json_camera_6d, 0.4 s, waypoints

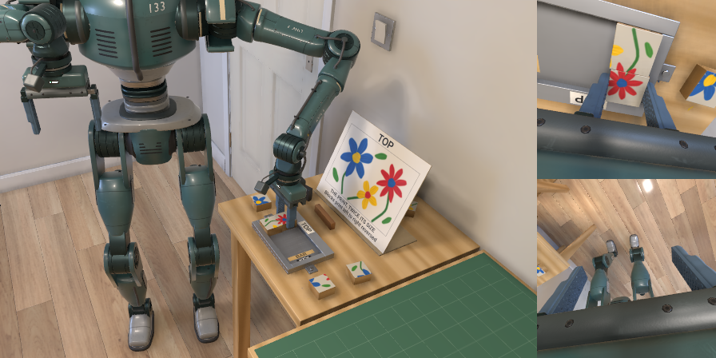R -410 -109 1035, -3 82 58, -99 7 -15, 110. L 44 99 1310, -2 82 57, -46 -52 72, 43. Base. Camera 1666, 3 -82 -58
{"right": {"position": [-0.410, -0.109, 1.035], "rotation": [0.164, 0.574, -0.803, -0.986, 0.074, -0.148], "gripper": 0.110}, "left": {"position": [0.044, 0.099, 1.310], "rotation": [-0.886, 0.247, -0.391, -0.462, -0.517, 0.720], "gripper": 0.043}, "base": [0.000, 0.000, 0.000]}

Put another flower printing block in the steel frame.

{"right": {"position": [-0.411, -0.109, 1.035], "rotation": [0.163, 0.574, -0.803, -0.986, 0.074, -0.148], "gripper": 0.110}, "left": {"position": [0.043, 0.094, 1.307], "rotation": [-0.881, 0.259, -0.396, -0.473, -0.514, 0.716], "gripper": 0.058}, "base": [0.000, 0.000, 0.000]}
